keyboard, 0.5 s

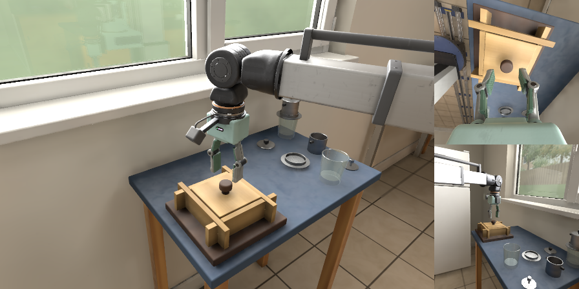R 27 356 531, 1 100 0, -77 1 63, 48. Base. Camera 492, 1 48 88, 100 -2 0

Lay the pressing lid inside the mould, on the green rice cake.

> r29
